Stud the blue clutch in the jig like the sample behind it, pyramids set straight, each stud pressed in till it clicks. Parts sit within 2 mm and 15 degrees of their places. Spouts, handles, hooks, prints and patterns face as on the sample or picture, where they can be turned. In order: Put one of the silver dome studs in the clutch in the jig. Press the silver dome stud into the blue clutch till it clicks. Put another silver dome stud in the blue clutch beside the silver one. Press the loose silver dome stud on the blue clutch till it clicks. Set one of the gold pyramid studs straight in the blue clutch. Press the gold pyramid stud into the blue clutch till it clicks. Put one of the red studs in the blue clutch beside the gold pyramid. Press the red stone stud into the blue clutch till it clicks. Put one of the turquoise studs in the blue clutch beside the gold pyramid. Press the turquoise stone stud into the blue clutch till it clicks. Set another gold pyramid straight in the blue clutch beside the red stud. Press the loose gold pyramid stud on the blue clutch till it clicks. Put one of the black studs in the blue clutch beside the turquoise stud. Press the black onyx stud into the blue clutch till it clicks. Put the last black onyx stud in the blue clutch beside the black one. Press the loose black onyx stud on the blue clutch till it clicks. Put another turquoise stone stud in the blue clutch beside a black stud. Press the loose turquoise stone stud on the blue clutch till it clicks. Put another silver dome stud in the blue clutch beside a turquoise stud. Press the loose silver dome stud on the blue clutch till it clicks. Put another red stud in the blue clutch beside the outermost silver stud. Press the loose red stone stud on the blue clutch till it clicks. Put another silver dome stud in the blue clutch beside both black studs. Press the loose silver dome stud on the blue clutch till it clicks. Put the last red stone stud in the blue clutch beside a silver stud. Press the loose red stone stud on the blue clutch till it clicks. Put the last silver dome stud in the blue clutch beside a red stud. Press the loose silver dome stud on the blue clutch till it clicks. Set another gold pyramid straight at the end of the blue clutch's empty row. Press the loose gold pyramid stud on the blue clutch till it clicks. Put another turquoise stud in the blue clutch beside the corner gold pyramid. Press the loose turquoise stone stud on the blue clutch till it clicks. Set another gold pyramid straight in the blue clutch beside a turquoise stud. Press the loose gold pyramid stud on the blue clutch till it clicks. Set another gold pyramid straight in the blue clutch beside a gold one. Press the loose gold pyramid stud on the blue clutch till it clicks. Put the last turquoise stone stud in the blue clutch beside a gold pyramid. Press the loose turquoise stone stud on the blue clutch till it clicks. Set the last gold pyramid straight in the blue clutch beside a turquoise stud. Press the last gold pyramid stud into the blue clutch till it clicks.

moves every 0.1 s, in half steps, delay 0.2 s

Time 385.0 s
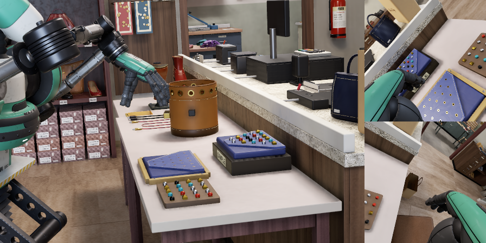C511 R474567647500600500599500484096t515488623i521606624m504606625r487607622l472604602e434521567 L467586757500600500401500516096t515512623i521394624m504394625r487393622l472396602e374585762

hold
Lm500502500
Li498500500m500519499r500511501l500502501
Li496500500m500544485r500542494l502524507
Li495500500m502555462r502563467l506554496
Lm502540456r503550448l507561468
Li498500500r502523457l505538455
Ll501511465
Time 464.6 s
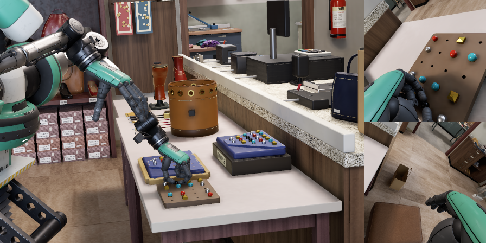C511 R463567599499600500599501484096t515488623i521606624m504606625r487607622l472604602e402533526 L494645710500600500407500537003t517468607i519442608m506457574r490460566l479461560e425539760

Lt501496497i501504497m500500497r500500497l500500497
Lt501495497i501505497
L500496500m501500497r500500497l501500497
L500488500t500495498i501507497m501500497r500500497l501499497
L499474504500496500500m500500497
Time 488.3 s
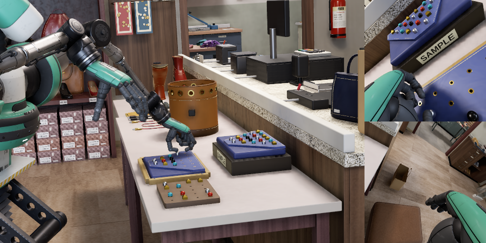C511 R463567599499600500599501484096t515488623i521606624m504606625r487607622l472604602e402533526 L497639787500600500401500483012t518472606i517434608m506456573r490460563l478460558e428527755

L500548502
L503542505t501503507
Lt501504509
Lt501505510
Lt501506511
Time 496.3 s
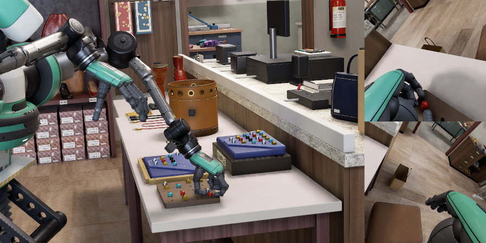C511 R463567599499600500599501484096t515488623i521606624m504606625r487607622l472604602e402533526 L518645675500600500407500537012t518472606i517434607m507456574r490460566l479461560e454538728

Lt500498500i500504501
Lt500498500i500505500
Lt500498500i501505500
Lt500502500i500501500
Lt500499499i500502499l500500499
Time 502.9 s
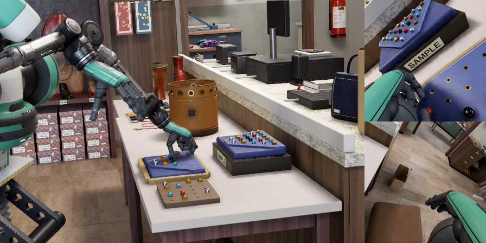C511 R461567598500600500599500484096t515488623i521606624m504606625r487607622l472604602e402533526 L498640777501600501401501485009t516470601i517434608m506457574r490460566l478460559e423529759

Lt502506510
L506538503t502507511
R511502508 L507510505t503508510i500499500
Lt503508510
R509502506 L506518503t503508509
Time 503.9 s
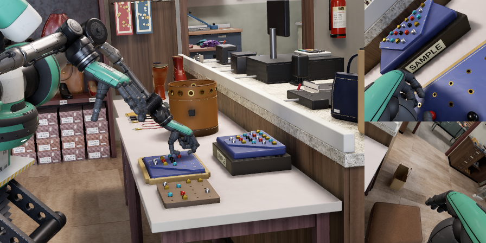C511 R462567598500600500599500484096t515488623i521606624m504606625r487607622l472604602e402533526 L499639777500600500401500485014t516474607i517433608m506457574r490460566l479461559e426527757

L495518503
Lt503504505
L498516502
L498514502
L497512504t503505504
L495512503
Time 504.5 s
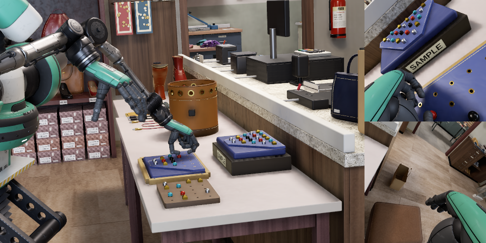C511 R462567598500600500599501484096t515488623i521606624m504606625r487607622l472604602e402533526 L499638778500600500401500485013t517473608i517433608m506457574r490460566l479461559e426526756

L495510503t502504503
L496512501t500501499i500501499
L496518501500498500500t499497497i500504498m500500499r500499499l500500499
L496516499t499493496i501507497m500500497r500500497l500500498
L498500498500502500500t500491497i502509496l501500497
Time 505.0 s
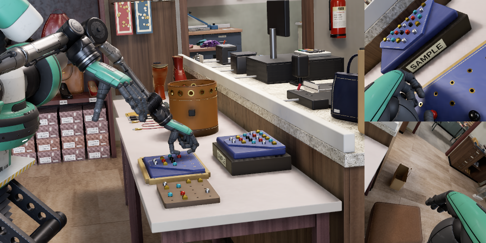C511 R462568598499600500599501484096t515488623i521606624m504606625r487607622l472604602e402533526 L499638778500600500401500485013t519473608i517433608m506457574r490460566l479461559e426526756

L504488488500508500500t500501502i500498502m500500501r500500501l500500501
L510484465500514500500t500504503i499495503
L512488437500516500500
L516492411500516498500
L519498394500516498500
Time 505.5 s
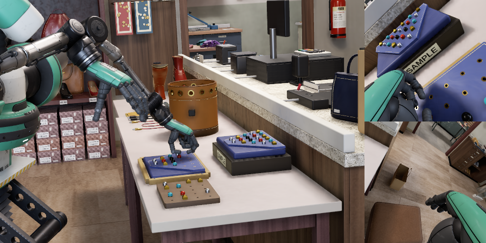C511 R463568599499600500599501484096t515488623i521606624m504606625r487607622l472604602e402533526 L499637773500600500400500491009t518471606i518435608m506457573r491460565l479461559e426524756

L521500386500516500500
L523500384500516500500
L523500384500516500500
L521500384500516500500e523528496
L521500384500516500500e539514482
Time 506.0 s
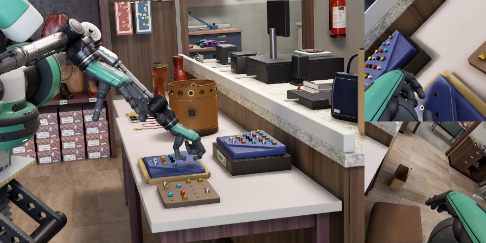C511 R462567599499600500599501484096t515488623i521606624m504606625r487607622l472604602e402533526 L504637749500600500400500503011t518472607i518435608m506457574r490460566l479461559e420530761

L523500384498514500500
L523500384498514500500
L521500384498516500500
L521500384498516500500
L522500388500516500500
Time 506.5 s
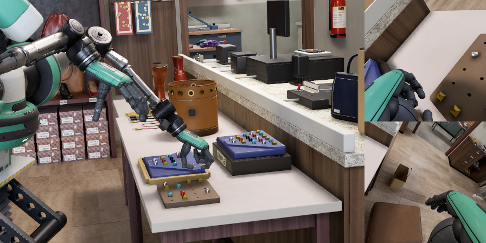C511 R462568599499600500599501484096t515488623i521606624m504606625r487607622l472604602e402533526 L510637717500600501402500518011t518472607i518435608m506457574r490460566l479461559e430534757

L522500392500516500500
L520506402500516500500
L516516426498514498500
L510524451498512498500
L504524476498510500500
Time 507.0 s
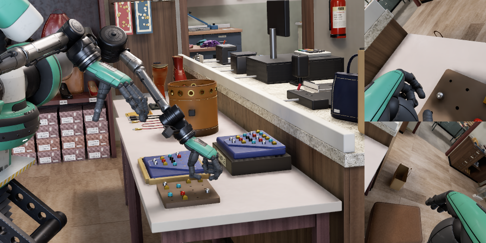C511 R463568599499600500599501484096t515488623i521606624m504606625r487607622l472604602e402533526 L516638689499600501405499531011t518472607i518435608m506457574r490460566l479461559e444534742

L501518492
hold
L500502502
hold
hold
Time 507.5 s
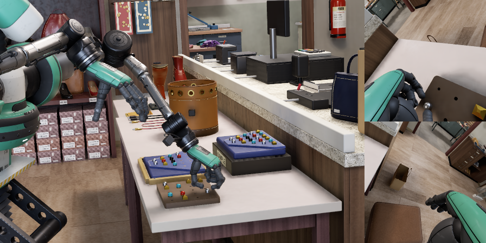C511 R463568599499600500599501484096t515488623i521606624m504606625r487607622l472604602e402533526 L517642685500600500407500537011t518472607i518435608m506457574r490460566l479461559e449537737

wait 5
L500504500
L500510500500502498500
L500514500
L500512500
L500508500
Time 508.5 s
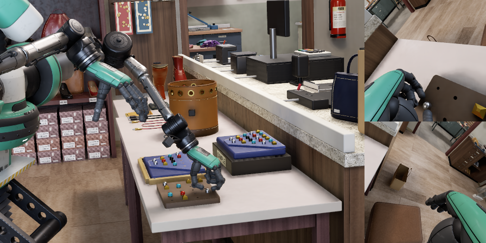C511 R463568599499600500599501484096t515488623i521606624m504606625r487607622l472604602e402533526 L517644685501600500407500537011t518472607i518435608m506457574r490460566l479461559e449539738

hold
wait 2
Lt500495500i500505500
hold
Li501505500
Lt500498500i501505500
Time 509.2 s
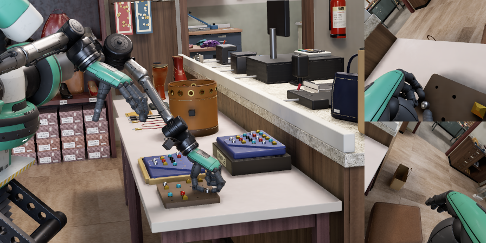C511 R463568599499600500599501484096t515488623i521606624m504606625r487607622l472604602e402533526 L517645685501600500407501537010t518471607i518436608m506457574r490460566l479461559e449540738

Li501505500
Li500501500
Lt500500499i500501499
Lt500497497i500503497m500499498r500500498l500499498
Lt501495497i501505497m500500497r500500497l501500497
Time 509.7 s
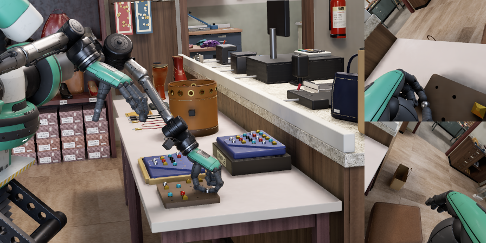C511 R463568599499600500599501484096t515488623i521606624m504606625r487607622l472604602e402533526 L517645685501600500407501537003t517467607i519441608m506457574r490460566l479461559e449540738

Lm500500497l501499497
L500496500t501495498i501506498m500500497r500500497l501499497
L500488500t500495498m500500497r500500497
L499474504500498500500i501507497m500500497l500500498
L497456508500494500500m500500497r499500497l500500498
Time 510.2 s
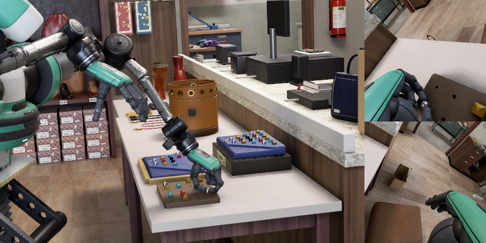C511 R463568599499600500599501484096t515488623i521606624m504606625r487607622l472604602e402533526 L517645685501600500407501537002t518466606i519442608m506456570r491460562l479460555e449540738

L491450529500488500500
L485454556500486502500m500500497r500499497l500499498
L480470586500484502500
L475486601500482500500
L472498609502482500500m500499498r499499499l500499499e440498557
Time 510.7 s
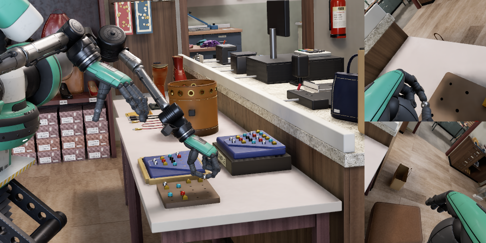C511 R463568599499600500599501484096t515488623i521606624m504606625r487607622l472604602e402533526 L515635693500600500405500530002t518466606i519442608m506456565r490459558l479459552e444533743

L472500611502482500500
L474498609500484500500
L474500609500484502500r500498499
L474500609500484500500
L474500609502482500500
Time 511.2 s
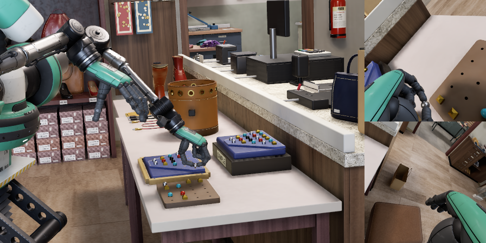C511 R463568599499600500599501484096t515488623i521606624m504606625r487607622l472604602e402533526 L508634721501600500401501515003t518466606i519442608m506455563r490458557l478458551e428533758

L472500609502482500500e454490519
L474498611502482502500e471472505
L474498611500482500500e482464497
L474502607500482500500e491464492
L477506591502482500500e495478495
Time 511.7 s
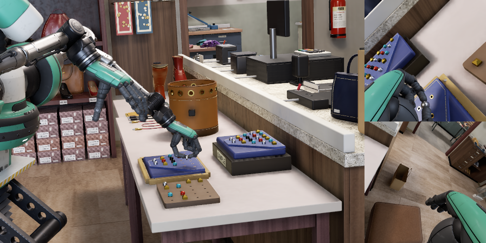C511 R462568599499600500599501484096t515488623i521606624m504606625r487607622l472604602e402533526 L501634748500600500400500500003t518466606i519442608m506455563r490457556l478458551e414532765

L482514572502482502500e491504505
L488520547502486502500
L494520523500492500500
L499514508502496500500
L500506500
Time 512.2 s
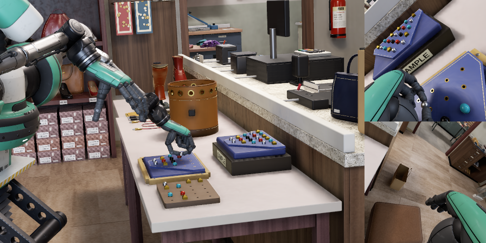C511 R462568599499600500599501484096t515488623i521606624m504606625r487607622l472604602e402533526 L497637767500600500401500486003t518466606i519442608m506455563r490457556l478458551e412530765

hold
hold
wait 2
L500504500
L498508502
L498512502
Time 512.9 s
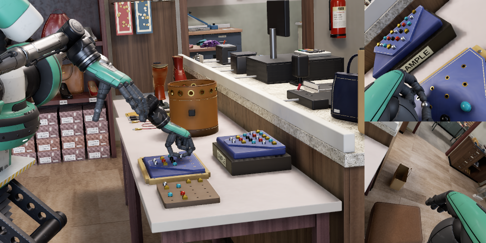C511 R463568599499600500599501484096t515488623i521606624m504606625r487607622l472604602e402533526 L497638768500600501401500485003t518466606i519442608m506455563r490457556l478458551e411533766

L500512502
L500508500
L500504500
hold
hold
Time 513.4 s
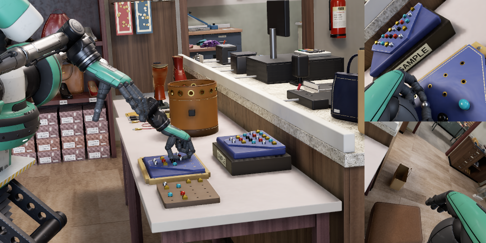C511 R463568599499600500599501484096t515488623i521606624m504606625r487607622l472604602e402533526 L496641768500600501401500485003t518466606i519442608m506455563r490457556l478458551e410536767

L500498500t500497499i500504498
Lt500501500i500501500
Li500499500
Lt500502500i500498500
Lt500502500i500497500
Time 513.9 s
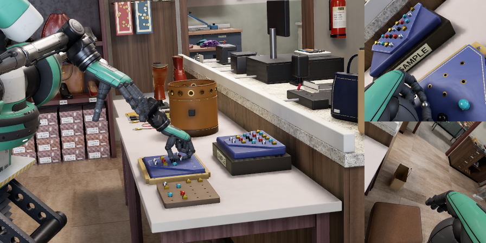C511 R463568599499600500599501484096t515488623i521606624m504606625r487607622l472604602e402533526 L497641768500600501401500485003t518467606i518442608m506455563r490457556l478458551e410536767

L500498500t500503500i500497500
L500492500t500504500i500494500m500501504r500502503l500502502
L500484500i499495500m500502507r500501503l500501503
L506482503m500502507r500502506l501502505
L513484504m500500506r500500504l500500504
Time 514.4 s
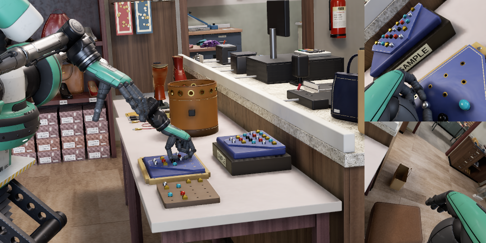C511 R463568599499600500599501484096t515488623i521606624m504606625r487607622l472604602e402533526 L497640768500600501401500485009t518471606i518437608m506456564r490457557l478459552e410535767

L518494503m500499505r500501502l500500503
L518504503498500500500r500500502l500500502
L510514502t499499500r500500502
L504522501r500500502
L498534500r500500502l501500501
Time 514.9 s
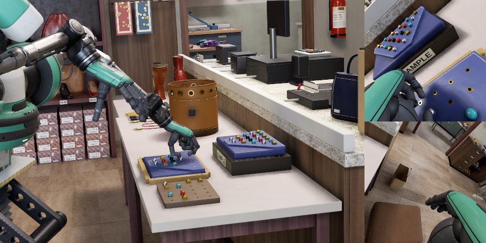C511 R463568599499600500599501484096t515488623i521606624m504606625r487607622l472604602e402533526 L500638768500600500401500485012t518473606i517434608m506457573r490459562l478460557e414532765

L496546501
L495546503t501502503
Lr500501501l500501501
Lt502504508
Lt503505510
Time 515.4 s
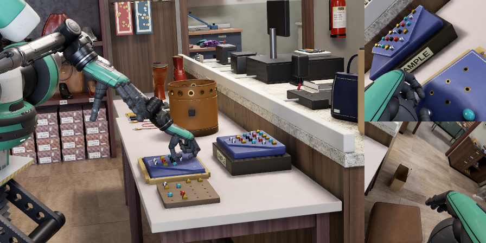C511 R461567598500600500599500484096t515488623i521606624m504606625r487607622l472604602e402533526 L500640768501600500401501485008t516469600i517434608m506457574r490459565l479460559e413537766

Lt503506511
L503526505t503507511
L503506505t503508512
L503492505500502502500
L500486500500504500500t503508509e512464486
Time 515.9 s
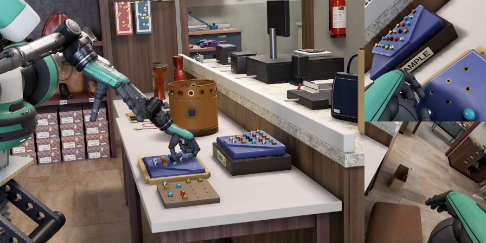C511 R461567598500600500599500484096t515488623i521606624m504606625r487607622l472604602e402533526 L500640768501600500401501484009t516469600i517434608m506457574r490460566l478461560e414537766

L496484485500508500500e508474489
L494484463500512498500t501505503e494488499
L494488436500516498500t500501499e480508511
L498492415500516500500t498495495e473522518
L498498400500516500500t498495494e477534519
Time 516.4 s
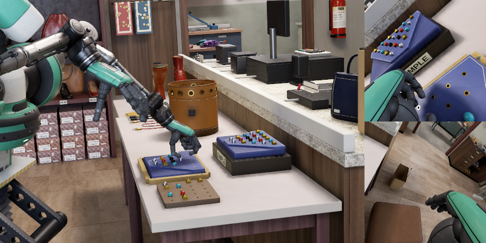C511 R463568599499600500599501484096t515488623i521606624m504606625r487607622l472604602e402533526 L500636765500600500400500490017t519478613i517434608m506457574r490460566l478461560e416529763

L499498394500516500500t499496496
L498500390500516500500
L496500388500516500500
L495500392500516500500e512544504
L497498396500516500500e536508490
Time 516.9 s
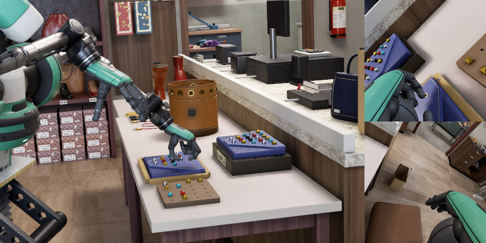C511 R463568599499600500599501484096t515488623i521606624m504606625r487607622l472604602e402533526 L500635740500600501400500504012t518473607i517434608m506457574r490460566l478461560e411537767

L497500394498516500500e559478473
L498500390498516500500
L496502390498516500500
L496498390498514500500
L497500394498514500500
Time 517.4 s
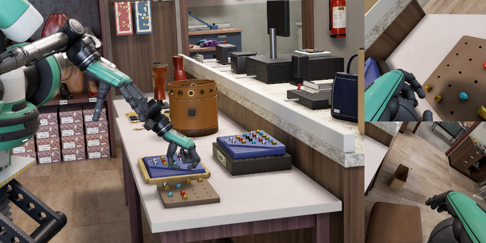C511 R462568599499600500599501484096t515488623i521606624m504606625r487607622l472604602e402533526 L499635716500600501401500516012t518472607i517434608m506457574r490460566l478461560e421539763

L496502400500516500500
L498510415500516500500
L498522435500516500500e550496451
L498528461498512500500e537498461
L499522484498508500500e522502479
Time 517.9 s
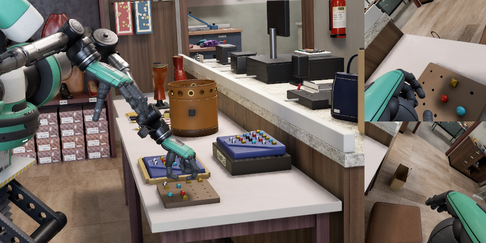C511 R462568599499600500599501484096t515488623i521606624m504606625r487607622l472604602e402533526 L498636689500600501404500529012t518472607i517434608m506457574r490460566l478461560e437536751

L498516498e507508493
L500504500500502500500e500506502
Le500504500
hold
hold
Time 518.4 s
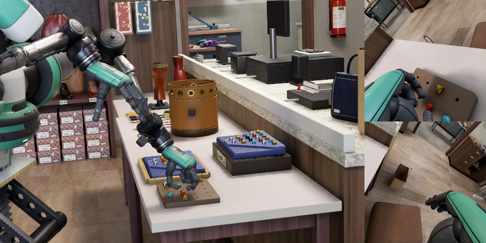C511 R463568599499600500599501484096t515488623i521606624m504606625r487607622l472604602e402533526 L498641682500600500407500537012t518472607i517434608m506457574r490460566l478461560e442536746

L500512502
L502522502e510510491
L500524502e512504486
L500514500e510502487
L500506498e505504495
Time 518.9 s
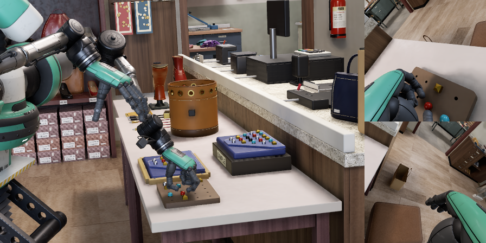C511 R462568599499600500599501484096t515488623i521606624m504606625r487607622l472604602e402533526 L498643682500600500407500537012t518472607i517434608m506457574r490460566l478461560e443538745

Le502506498
hold
hold
hold
Lt500497500i501505500
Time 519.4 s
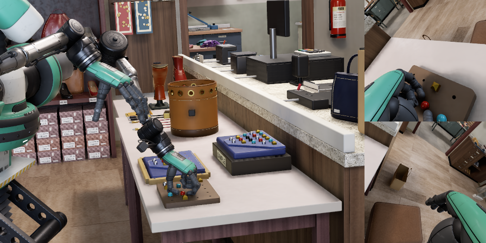C511 R463568599499600500599501484096t515488623i521606624m504606625r487607622l472604602e402533526 L498645682500600500407500537012t518472607i517434608m506457574r490460566l478461560e444538744

hold
Lt500497500i501505500
Lt500497500i500505500
Li500505500
Lt500497500i500505500
Lt500500499i500501499
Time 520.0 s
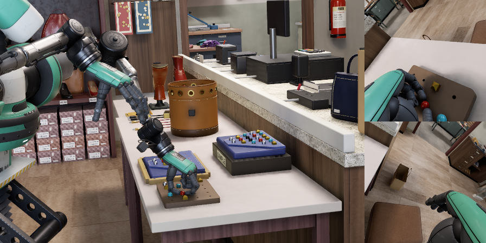C511 R463568599499600500599501484096t515488623i521606624m504606625r487607622l472604602e402533526 L498645682500600500407500537006t518469607i518440608m506457574r490460566l478461560e444538744

Lt500499498i500502498l500500499
Lt501496497i501504497m500500497r500500497l501500497
Lt501495497i501505497
L500494500m500500497r500500497l501499497
L500488500t500495498i501507497m500500497r500500497l501499497
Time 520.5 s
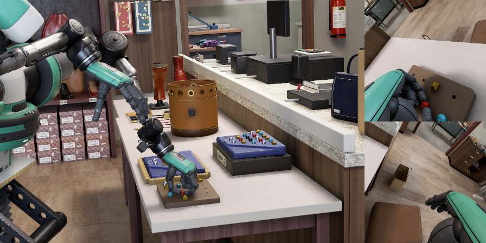C511 R463568599499600500599501484096t515488623i521606624m504606625r487607622l472604602e402533526 L498645682500600500407500537003t518467606i518442607m506457573r490460565l478461558e444538744

L499474504500496500500t499496499i501506498m500500497
L498456510500492500500t499498499i501504498m500500497r500500497l500500498
L499450530500488500500t500499499i501504498m500500497r500499498l500499498
L500456563500484500500
L501470593500482500500t500498499i501505498m500499498l500499499e444476546
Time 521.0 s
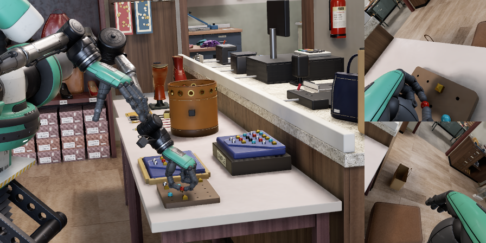C511 R463568599499600500599501484096t515488623i521606624m504606625r487607622l472604602e402533526 L498640682500600500406500535002t518467606i518442608m506457568r490460560l479460554e442535745

L500486609500482500500t500497498r499499499e439490549
L501496616500480500500i501506497m500499498r499499498l500499499
L499502615500480500500t500496498
L499500615502480500500t500495497i501507496m500500498r500499498l500500499
L499500615502482500500l500500499e454490523
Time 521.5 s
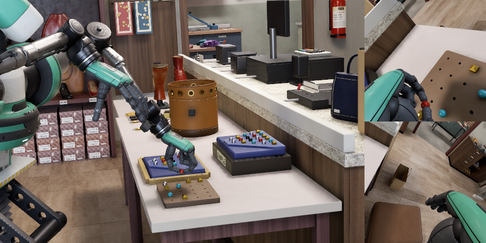C511 R462568599499600500599501484096t515488623i521606624m504606625r487607622l472604602e402533526 L498634705501600500402501520003t518467606i519443608m506455565r490458558l479459552e428531757

L501498618502480500500r500499499
L501498618500480500500
L499502615500480502500
L500502611502480502500
L500504597502480500500
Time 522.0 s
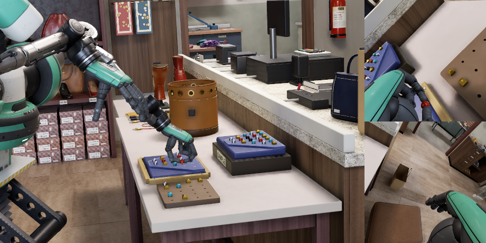C511 R462568599499600500599501484096t515488623i521606624m504606625r487607622l472604602e402533526 L498634735501600499400501503003t518467606i519443608m506455563r490457556l478458551e416529763

L500512577502480500500
L500518551502484500500
L500522526502490500500
L501514508500494500500
L500506500
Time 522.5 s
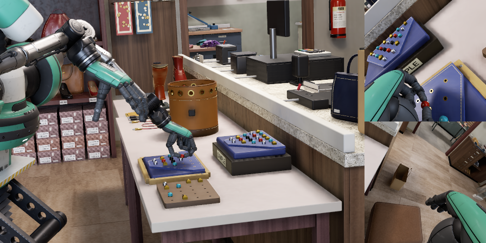C511 R462568599499600500599501484096t515488623i521606624m504606625r487607622l472604602e402533526 L498636756500600500401500487003t518467606i519443608m506455563r490457556l478458551e415528763

hold
hold
hold
hold
hold
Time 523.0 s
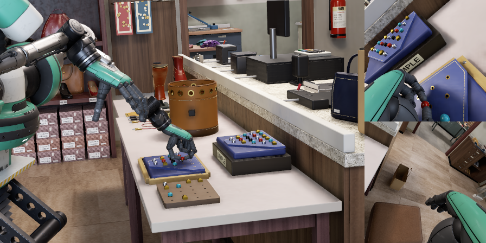C511 R463568599499600500599501484096t515488623i521606624m504606625r487607622l472604602e402533526 L498638758500600500401500484003t518467606i519443608m506455563r490457556l478458551e414531764

L500502500
L500506500e502506500
L500512500e502512502
L500514500e499514504
L500510500e502510502
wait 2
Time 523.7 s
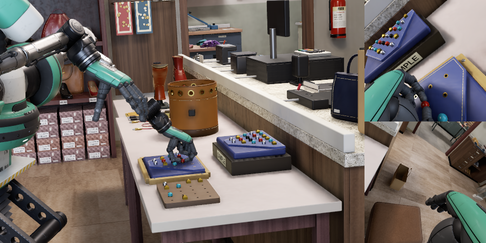C511 R463568599499600500599501484096t515488623i521606624m504606625r487607622l472604602e402533526 L498640758500600500401500484003t518467606i519443608m506455563r490457556l478458551e414533765

Lt499496498
L500500500
Lt500498499i501504498
L500498500t501500500i500501500
Lt501501500i500499500
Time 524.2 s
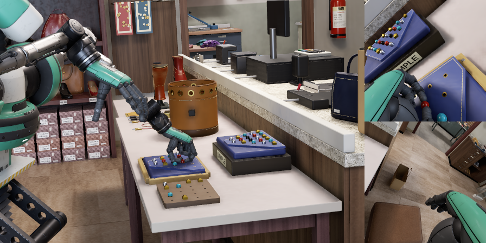C511 R463568599499600500599501484096t515488623i521606624m504606625r487607622l472604602e402533526 L498641758500600500401500484003t518467606i519443608m506455563r490457556l478458551e414533765

Lt500502500i500498500
Lt500503500i500497499
Lt500504501i500497500
L500494500t499504500i499494500m500501504r500501502l501502502
L500488500t499502500m500500506r500502506l501503503
